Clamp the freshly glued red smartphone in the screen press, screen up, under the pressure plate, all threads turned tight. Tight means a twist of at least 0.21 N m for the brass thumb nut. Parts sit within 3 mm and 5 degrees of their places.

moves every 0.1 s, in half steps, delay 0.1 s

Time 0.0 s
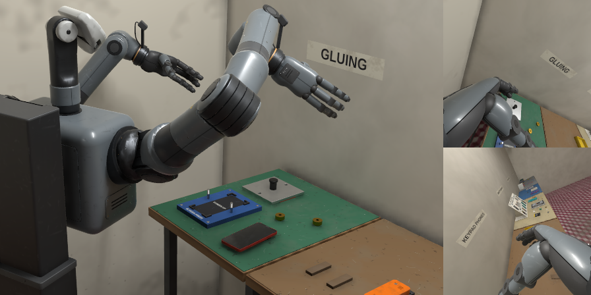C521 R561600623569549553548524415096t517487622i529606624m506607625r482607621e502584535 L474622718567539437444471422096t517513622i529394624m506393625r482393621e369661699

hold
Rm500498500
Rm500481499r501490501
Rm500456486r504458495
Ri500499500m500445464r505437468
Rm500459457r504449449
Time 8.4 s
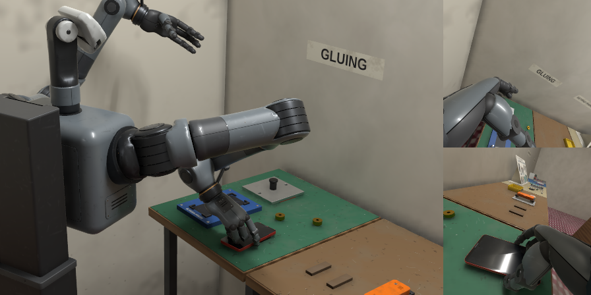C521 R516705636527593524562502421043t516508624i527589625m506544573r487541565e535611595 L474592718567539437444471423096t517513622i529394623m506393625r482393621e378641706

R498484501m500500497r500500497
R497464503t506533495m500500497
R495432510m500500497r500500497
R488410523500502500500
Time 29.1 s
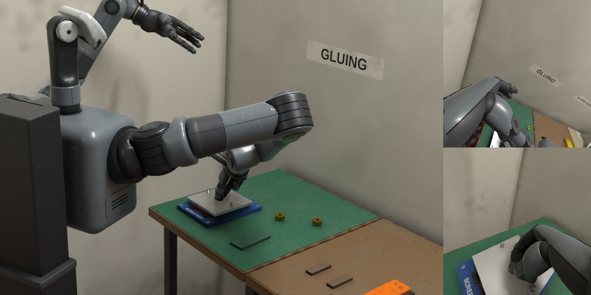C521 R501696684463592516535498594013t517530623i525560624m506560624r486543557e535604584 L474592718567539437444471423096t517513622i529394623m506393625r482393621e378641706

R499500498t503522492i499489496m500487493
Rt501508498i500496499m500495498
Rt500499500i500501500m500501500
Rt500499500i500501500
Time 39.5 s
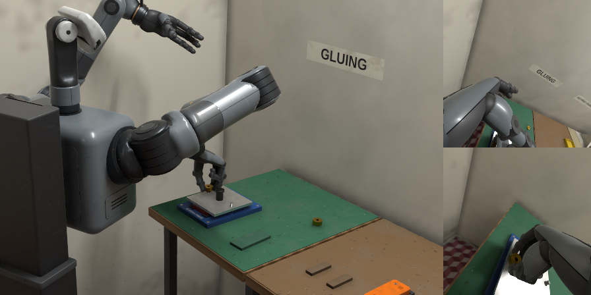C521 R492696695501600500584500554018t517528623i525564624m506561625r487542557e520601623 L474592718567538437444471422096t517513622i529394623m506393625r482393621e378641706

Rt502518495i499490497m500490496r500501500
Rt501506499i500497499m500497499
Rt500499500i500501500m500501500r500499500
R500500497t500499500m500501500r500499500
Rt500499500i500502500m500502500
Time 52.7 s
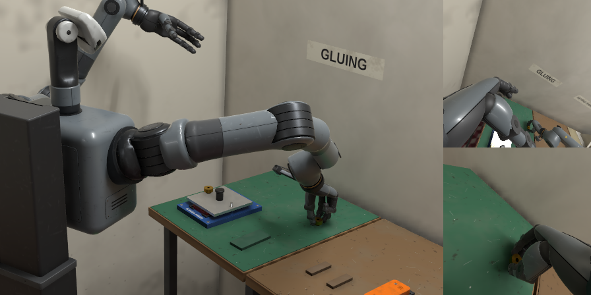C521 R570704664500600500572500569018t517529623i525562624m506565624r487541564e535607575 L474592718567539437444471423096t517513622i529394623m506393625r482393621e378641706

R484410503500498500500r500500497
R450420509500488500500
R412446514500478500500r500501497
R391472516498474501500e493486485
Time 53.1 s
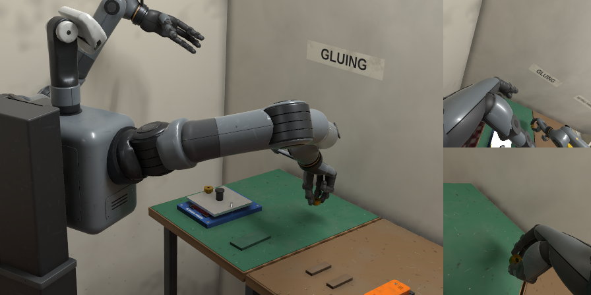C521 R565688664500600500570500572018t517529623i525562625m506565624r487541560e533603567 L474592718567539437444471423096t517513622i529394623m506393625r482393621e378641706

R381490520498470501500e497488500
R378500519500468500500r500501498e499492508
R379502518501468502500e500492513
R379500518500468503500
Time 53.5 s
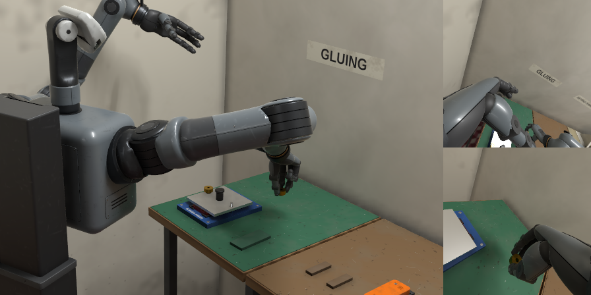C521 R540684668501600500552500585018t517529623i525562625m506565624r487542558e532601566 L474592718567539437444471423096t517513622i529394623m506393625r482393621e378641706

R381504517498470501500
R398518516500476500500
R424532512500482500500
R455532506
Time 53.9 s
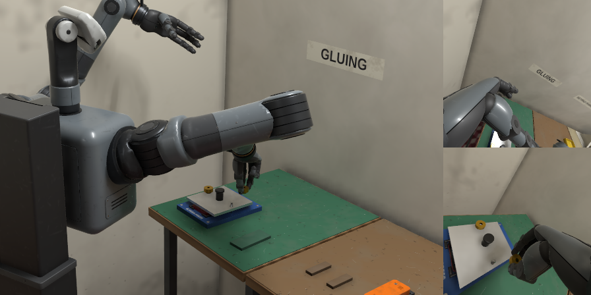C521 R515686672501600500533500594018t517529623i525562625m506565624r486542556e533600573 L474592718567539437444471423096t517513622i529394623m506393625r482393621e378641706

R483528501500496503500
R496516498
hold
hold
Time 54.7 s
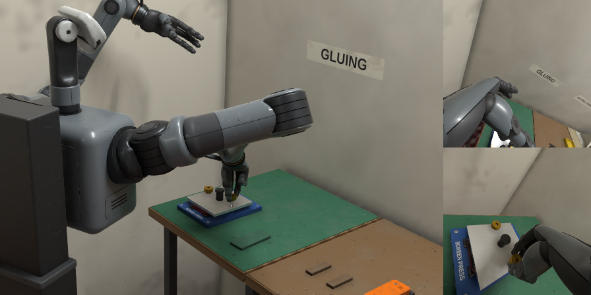C521 R509692673500600500528500596018t517529623i525562625m506565624r486542556e534601578 L474592718567539437444471423096t517513622i529394623m506393625r482393621e378641706

R500506500
R500510500
R500512500
R500510500
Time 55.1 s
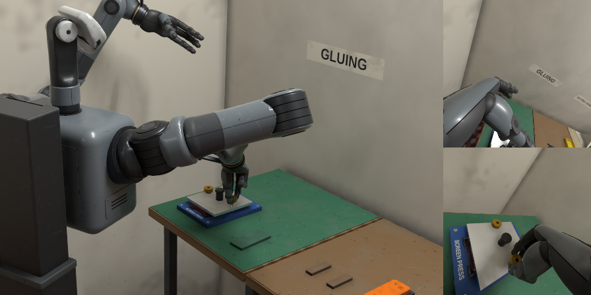C521 R509694673501600500528500596018t517529623i525562625m506565624r486542556e534601579 L474592718567539437444471423096t517513622i529394623m506393625r482393621e378641706

R500508500500504500500
R500506500500522500500e498496520
R500502500500542500500
R503500500499556498500
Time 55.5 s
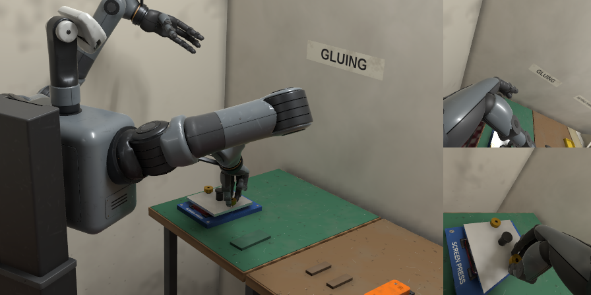C521 R509695673500600500539500592018t517529623i525562625m506564624r486542556e534601582 L474592718567539437444471422096t517513622i529394623m506393625r482393621e378641706

R503500500499562498500
R503500500499566498500
R504500502499568498500
R506500500499566498500e488502563
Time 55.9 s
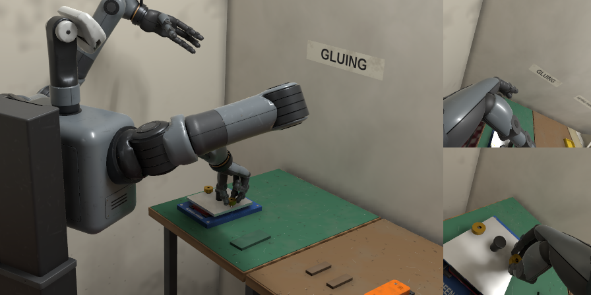C521 R509695674501600500577500564018t517529623i525561625m506564624r486542556e533602592 L473592718567539437444471422096t517513622i529394623m506393625r482393621e378641706

R506500500499564498500
R504500499499560498500
R504498499502550499500
R504498499500530500500
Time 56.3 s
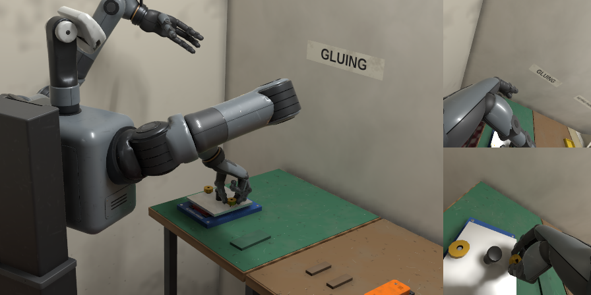C521 R509696674501600499597500523018t517528623i525561624m506564624r486542556e531603605 L473592718567538437444471422096t517513622i529394623m506393625r482393621e378641706

hold
hold
Rt503520494i499492497m500491496
Rt501507499i500497499m500497499
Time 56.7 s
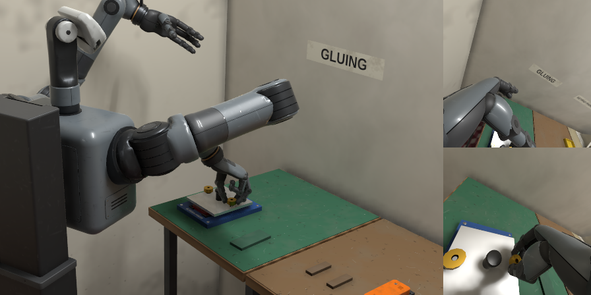C521 R509696674500600499599500515018t517528624i525561624m506564624r486542556e530604608 L474592718567538437444471422096t517513622i529394623m506393625r482393621e378641706

Rt500499500i500501500m500501500
Ri500501500
R502500499t500499500i500502500m500502500
Rt500499500i500502500m500503500
Rt500496499i501507500m500506500r500499502
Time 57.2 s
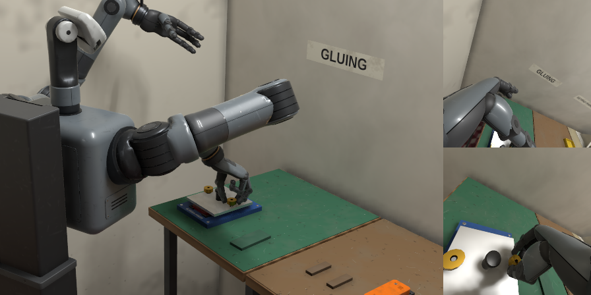C521 R510695674500600499599500515023t517525624i525563625m506565624r486542556e530604608 L474592718567539437444471423096t517513622i529394623m506393625r482393621e378641706

Rt499490499i501512500m500511500r500499505
Rt500487499i501515500m500512500r500499505
Rt500492500r500499506
Rr500499505
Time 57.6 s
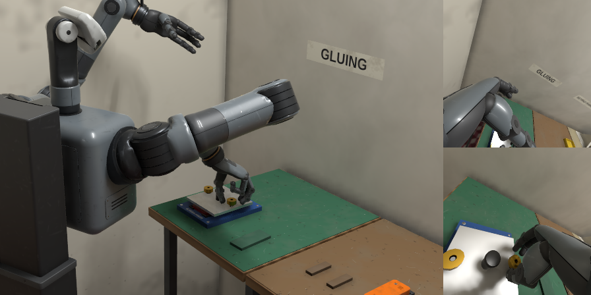C521 R510695673500600499599500515043t517516623i526574625m506576625r487541561e530604607 L474592718567539437444471423096t517513622i529394623m506393625r482393621e378641706

Rr500499504
R503500503502500499500t500501500
R519498516502500493500r500500501
R535496528504500489500
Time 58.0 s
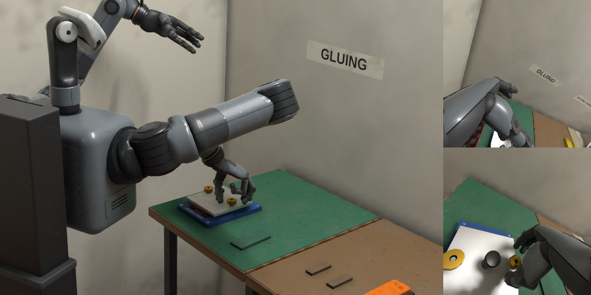C521 R510695674501600499599499515051t517513623i527580625m506580625r487540566e530604608 L474592718567539437444471423096t517513622i529394623m506393625r482393621e378641706

R542496525504500492500
R543498511
R539500488t499504500
R530502470t498505500
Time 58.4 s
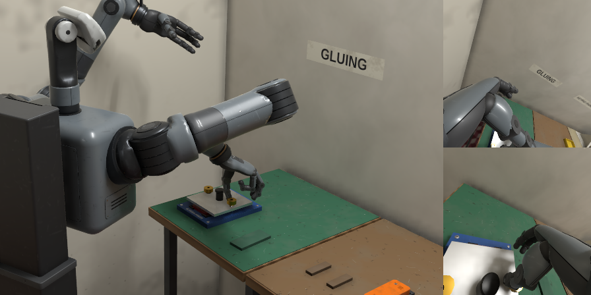C521 R518695679506600501599494515054t519510623i527580625m506580625r487540566e530604608 L473592718567538437444471422096t517513622i529394623m506393625r482393621e378641706

R512502458t495505500
R493502454t493502500 L500498494
R472502466t493497500
R459502485t495494500
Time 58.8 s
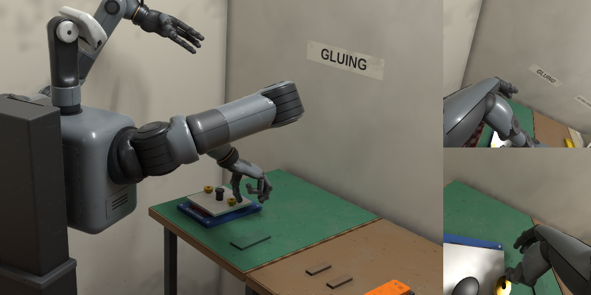C521 R522695672506600501599494514043t518520623i527580625m506580625r487540566e532603601 L474592718567539437444471423096t517513622i529394623m506393625r482393621e378641706

R458502509t497492500e489496533 L497500503
R466502528t500491501
R487500540t503492501 L497500505
R506500542500500500500t506497501
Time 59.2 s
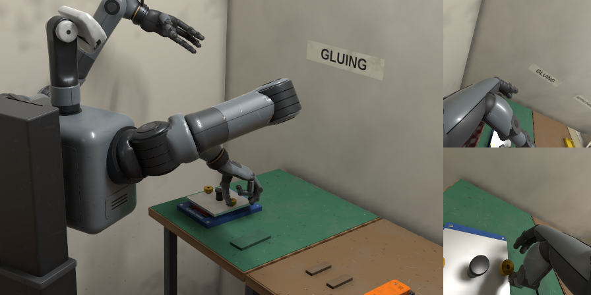C521 R514695672506600501599494515050t510513623i527580625m506580625r487540566e530603606 L474592717567539437443471423096t517513622i529394623m506393625r482393621e378640706

R526500528t507501501
R539502512t506505500
R539502488t503507500 L505500496
R531500469t500508500
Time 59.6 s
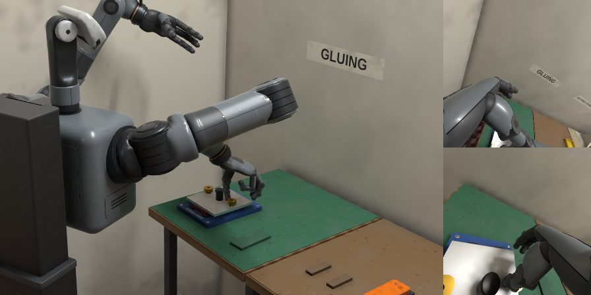C521 R518695679506600501599494515057t518506624i527580625m506580625r487540566e530604608 L473592718567538437444471422096t517513622i529394623m506393625r482393621e378640706

R512500458t497508500
R493502454t495504499
R472502464t493498499 L500498494
R459502482t493494500
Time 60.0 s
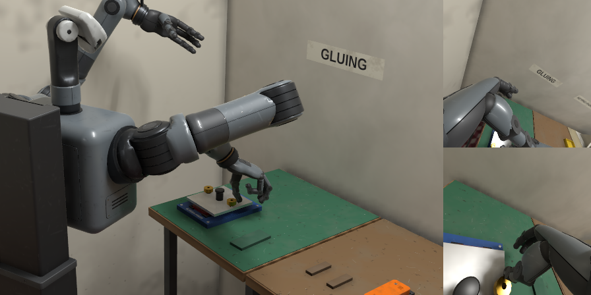C521 R522695672506600501599494514042t522521623i527580625m506580625r487540566e532603602 L474592718567539437444471422096t517513622i529394623m506393625r482393621e378640706

R457502511t494490501 L496500501
R463502531t497488501
R484502543t501489501 L495502507
R508500543t505494501
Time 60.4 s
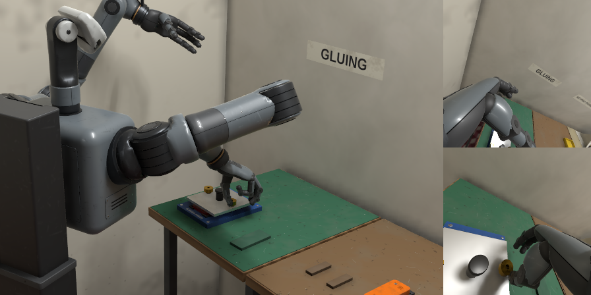C521 R514695672506600501599494515049t510514623i527580625m506580625r487540566e530604606 L474592717567539437443472423096t517513622i529394623m506393625r482393621e378641706

R527500529t506500501
R537500510t506504500
R538502486t504507500 L505498496
R530500470t501509500
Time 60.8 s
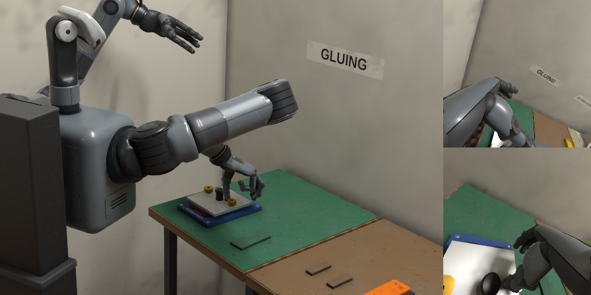C521 R518695679506600501599494515059t517504624i527580625m506580625r487540566e530605608 L473592718567538437444471422096t517513622i529394623m506393625r482393621e378641706

R514502457t497510500
R497502453t491510500 L502498496
R475502458t488502500 L502498493
R461502478t490495500
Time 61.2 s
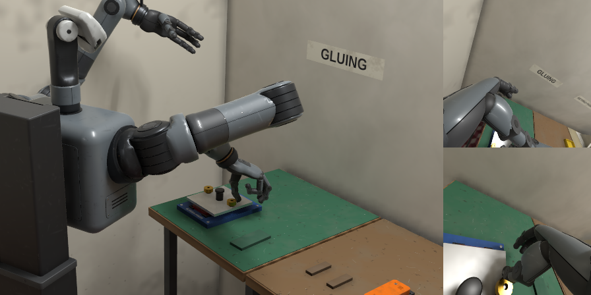C521 R521695673506600502599493514042t524521623i527580625m506580625r487540566e532604602 L474592719567538437444471422096t517513622i529394623m506393625r482393621e378640706

R458504506t493491500e487500534
R463504531t497489500 L494500505
R484500543t501489501 L495502507
R505500543t505494501 L497502505
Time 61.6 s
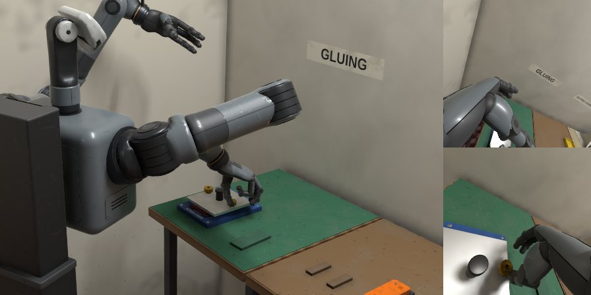C521 R514696672506600501599494515048t509516622i527580625m506580625r487540566e530603606 L474592717567539437443472423096t517513622i529394623m506393625r482393621e378640706

R527500529t507500501
R539500512t507505501
R541500489t505508500 L505500496
R532502470t502511500
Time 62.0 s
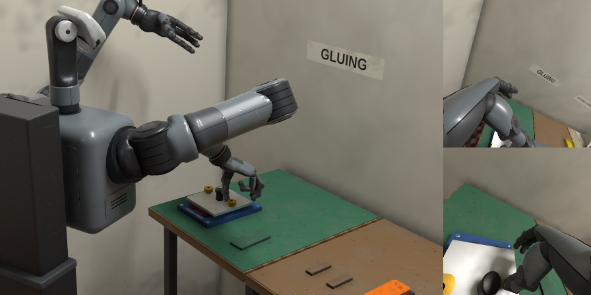C521 R518695679506600501599494515060t517504623i527580625m506580625r487540566e530604609 L473592718567538437444471422096t517513622i529394623m506393625r482393621e378641706

R514502457t497511500
R496504451t495509500 L503498495
R473504462t493501500
R460502481t492495500
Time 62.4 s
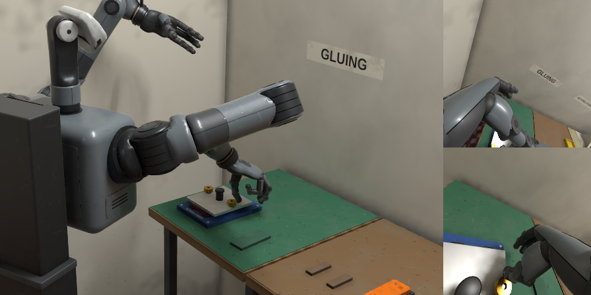C521 R521695673506600501599494514042t523522623i527580625m506580625r487540566e532604602 L474592718567538437444471422096t517513622i529394623m506393625r482393621e378641706

R457502511t492491501 L494498502
R463502531t495488501 L494500505
R482502541t500487501 L495502507
R505500546t505491501 L497502505
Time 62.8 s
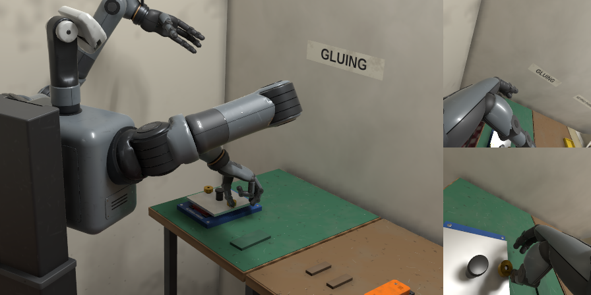C521 R515696672506600501599494515046t508518623i527580625m506580625r487540566e531604606 L474592717567539437443472423096t517513622i529394623m506393625r482393621e378640706

R528500539t508498501
R542500528t509505501
R532502510t506508500 L506500498
Rt502506500
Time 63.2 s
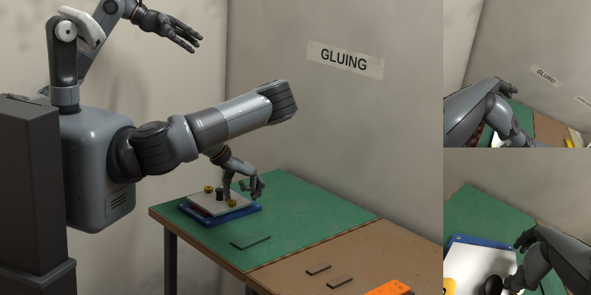C521 R518696680506600501599494515057t516507624i527580625m506580625r487540566e530605609 L473592718567538437444471422096t517513622i529394623m506393625r482393621e378641706

Rt500504500
R499498498t499502500 L499500498
R498500501 L498500501
hold
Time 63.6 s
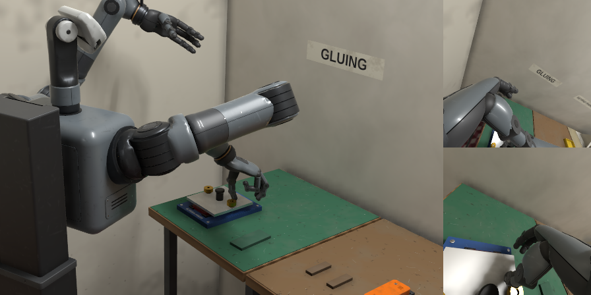C521 R520696680506600501599494515051t518513624i527580625m506580625r487540566e530605608 L474592718567539437444471422096t517513622i529394623m506393625r482393621e378640706

R500500500
R508500488
R522500471
R519500455500502500500
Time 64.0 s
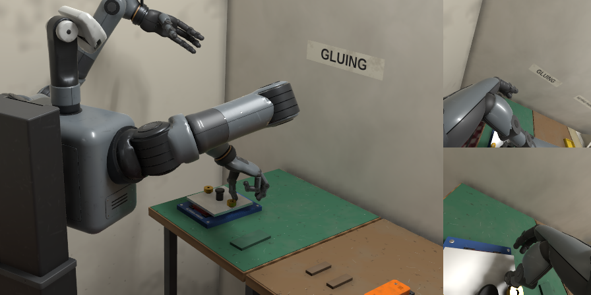C521 R521696679506600501599494515050t517513624i527580625m506580625r487540566e530605608 L474592718567539437444471423096t517513622i529394623m506393625r482393621e378640706

R499500446t499500500e507486465
R475500455
R455498475
R449498501
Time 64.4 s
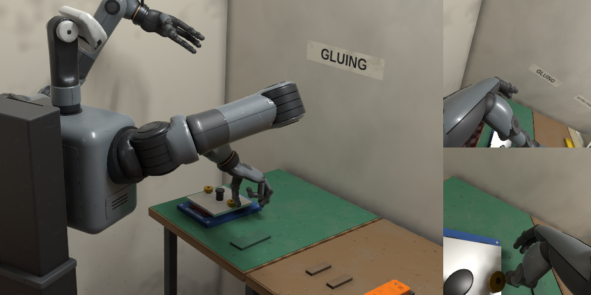C521 R521696669506600501599494514050t517514624i527580625m506580625r487540566e532603601 L474592717567539437444471423096t517513622i529394623m506393625r482393621e378640706

R455500527499502498500
R466502531498504501500
R476504518500504506500
R485504504499504508500
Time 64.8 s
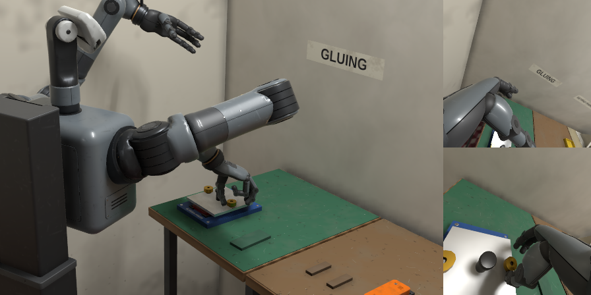C521 R511696673506600501599494513050t517514624i527580625m506580625r487540566e530604609 L474592718567539437444471423096t517513622i529394623m506393625r482393621e378640706

R494500500499504508500
R500500500500504506500
R500500500
hold
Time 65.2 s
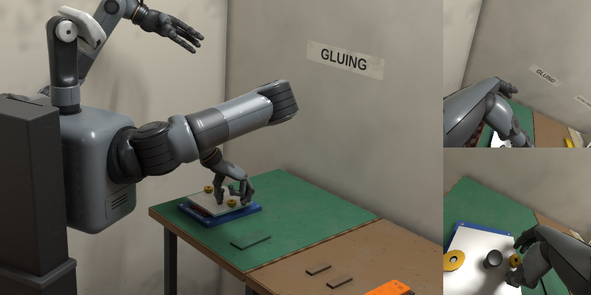C521 R509696673501600500600499510050t517514624i527580625m506580625r487540566e530605609 L474592718567539437444471422096t517513622i529394623m506393625r482393621e378640706

hold
hold
Rt500505500i500495500m500495500
hold
Rt500505500i500495500m500495500
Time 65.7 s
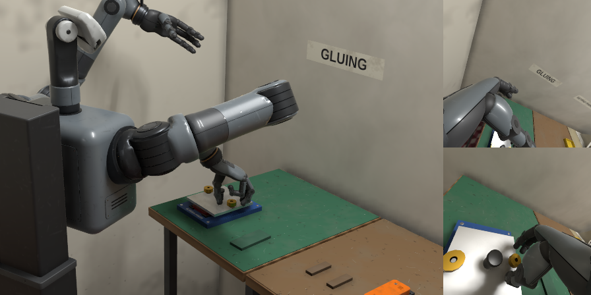C521 R509696673501600500600499510048t517514624i526579625m506579625r487540566e530605609 L474592718567539437444471422096t517513622i529394623m506393625r482393621e378640706

Rt500504500i500495500m500495500
Rt500504500i500495500m500495500
Rt500504500i500495500m500495500
Rt500504500i500495500m500495500
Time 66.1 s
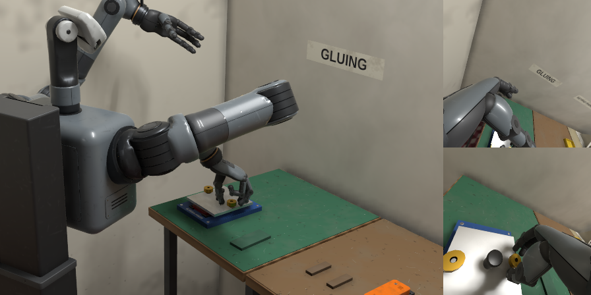C521 R509696673501600500600499510035t517520624i526572625m506572625r487540566e530605609 L474592718567539437444471423096t517513622i529394623m506393625r482393621e378640706

Rt500504500i500495500m500495500
Rt500505500i500495500m500495500
Rt500505500i500495500m500495500
Rt500505500i500495500m500495500
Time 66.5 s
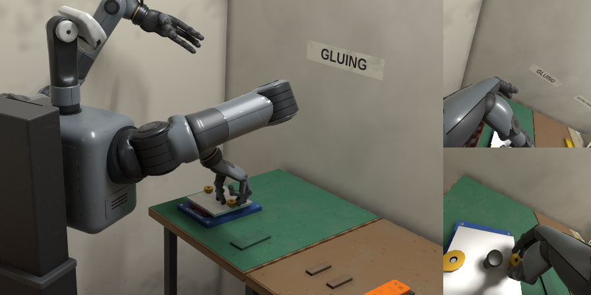C521 R509696673501600500600499510025t517525624i525566625m506566625r487540566e530605609 L474592718567539437444471423096t517513622i529394623m506393625r482393621e378640706

Rt500507498i500496499m500497499
Rt502523492i499489496m500490495r500500498
Rt504536484i499482493m500483491r500500497
Rt506539482i498480492m500482491
Rt506539482i498478492m500480491r500500497
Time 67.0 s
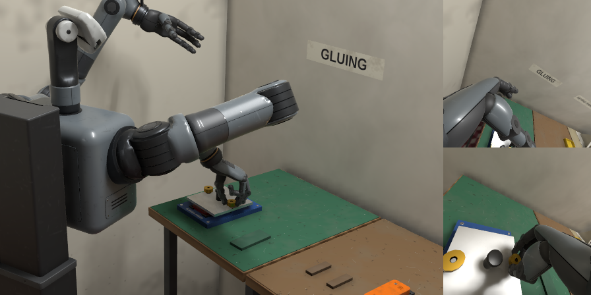C521 R509697673501600500600499510018t516529623i525564624m506563624r487540565e530605609 L474592718567539437444471423096t517513622i529394623m506393625r482393621e378640706

Rr500500497
hold
Rt507539481m500481490r500500497
hold
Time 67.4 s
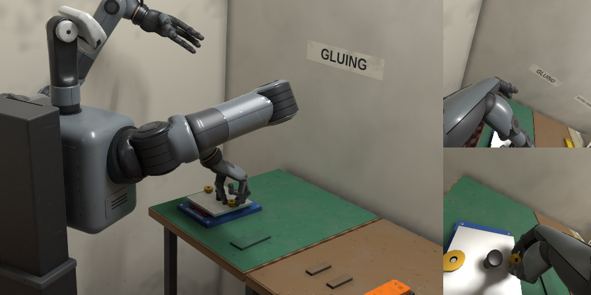C521 R509697673501600500600499510018t516529623i525563625m506562625r487540561e530605609 L474592718567539437444471422096t517513622i529394623m506393625r482393621e378640706

hold
Rr500501498
R500498500501516502500
R501498502501546502500
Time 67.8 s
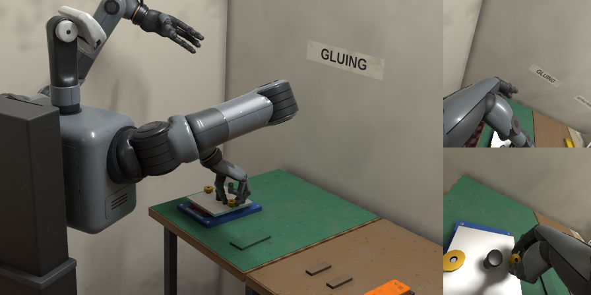C521 R509696673501600500600499508018t516529623i525564625m506563624r487541558e530605609 L474592718567539437444471423096t517513622i529394623m506393625r482393621e378640706

R501498502500570500500i498478491r500501499
R501498502499584498500
R501498502500590500500
R500498500500594500500e487530532
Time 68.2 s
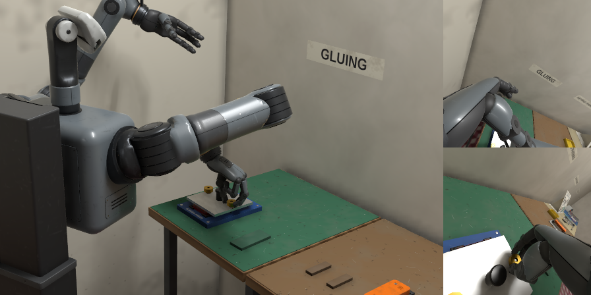C521 R509697673500600500590500456018t515529623i525563625m506563624r487542557e527610617 L474592718567539437444471422096t517513622i529394623m506393625r482393621e378640706

R500498500502596499500
R500498500502594499500
R500498500500586500500
R500498500500578500500
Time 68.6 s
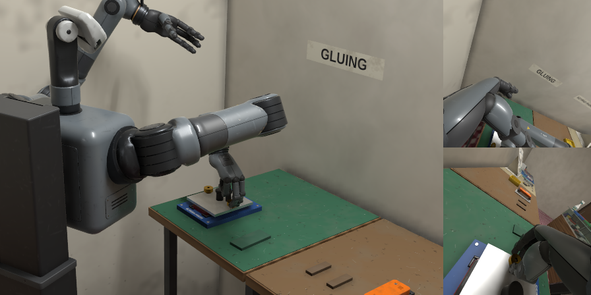C521 R510697673500600500539499408018t515529623i525564625m506563624r487542557e526617622 L474592718567539437444471422096t517513622i529394623m506393625r482393621e378640706

R499498498502558499500
R497498500503528500500t509539481m500480490r500501499
hold
hold
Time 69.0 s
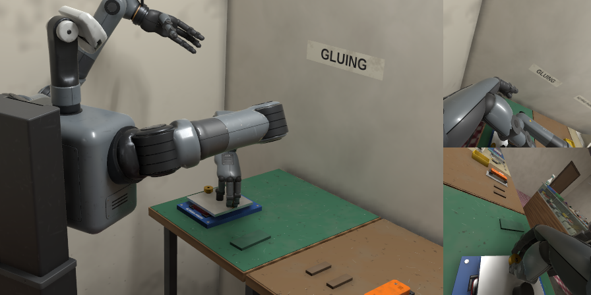C521 R510697673500600500506500400018t515529623i525564625m506563624r486543556e526621621 L474592718567539437444471422096t517513622i529394623m506393625r482393621e378640706

hold
R498498501500526500500
R498498501500554500500
R497498500500568500500
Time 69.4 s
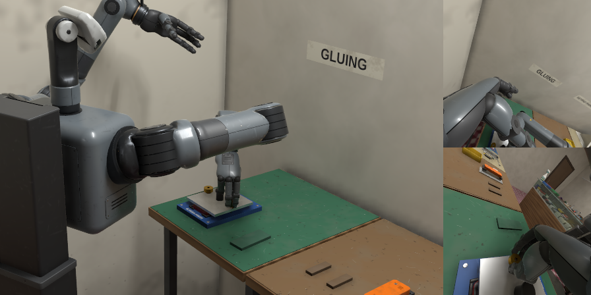C521 R510697673500600500493500400018t516529623i525564625m506563624r486543556e527622621 L474592718567539437444471423096t517513622i529394623m506393625r482393621e378640706

R497498500502574499500e515510474
R497498500502572499500
R497498500500562500500
R497498500501538502500
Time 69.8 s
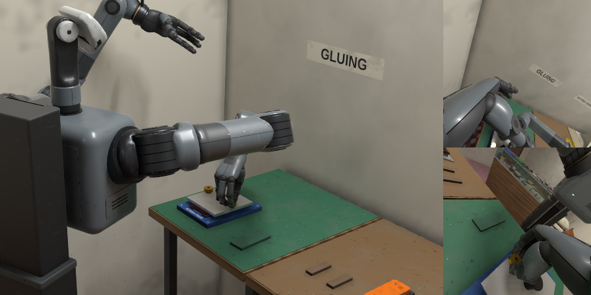C521 R510697673501600500444500417017t514529623i525563625m506563624r486543556e530624616 L474592718567539437444471423096t517513622i529394623m506393625r482393621e378641706

Rt511539481
hold
R496498501500500500500
Rt509531488i499484494m500485493
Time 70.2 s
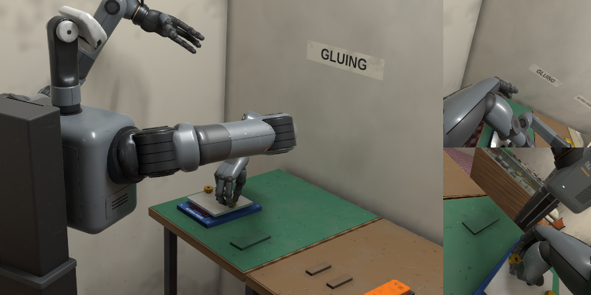C521 R510697673500600500435500424017t514529623i525563625m506563624r486543556e531625613 L474592718567539437444471423096t517513622i529394623m506393625r482393621e378640706

Rt503511497i499494498m500495498
Rt499500500i500501500m500501500
Rt500499500i500501500m500501500
Rt500499500i500502500m500502500
Rt500499500i500502500m500502500
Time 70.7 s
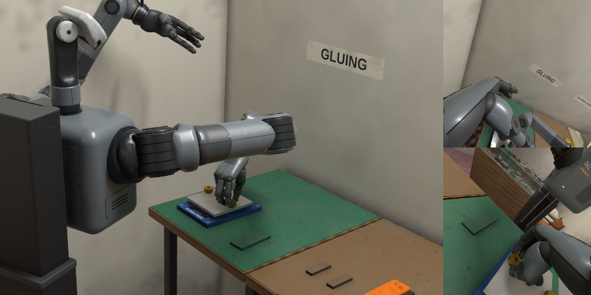C521 R509696673500600500435500424022t514526624i525565625m506564625r486543556e531625613 L474592718567539437444471422096t517513622i529394623m506393625r482393621e378640706

Rt500495500i500505500m500505500r500499502
Rt502493500i501508500m500507500r500499505
Rt502496500i500505500r500499505
Rt502499500r500499505
